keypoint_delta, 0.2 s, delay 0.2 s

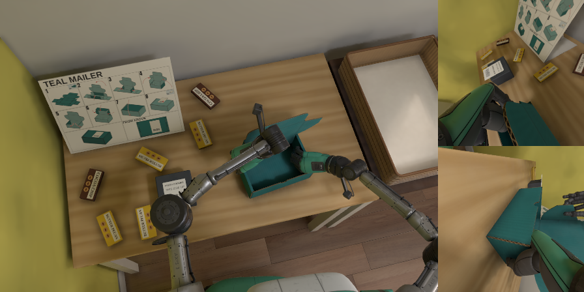R 296 1288 475, -10 71 69, -97 7 -22, 4, tips 14 44 123, 21 62 123, 4 63 124, -13 64 121, -27 63 109. L 85 1145 424, 21 95 23, 93 -26 25, 0, tips 15 -40 124, 21 -53 126, 4 -54 123, -12 -54 120, -28 -87 110. Base. Camera 2121, 0 93 37, 100 0 0

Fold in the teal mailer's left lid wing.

R500509500496502498505502500t506536477i499485495m501491497r501495498l500500500 L495505501508498497507498503t500501500i500499500m500499500r500499500l500498500 B500500500
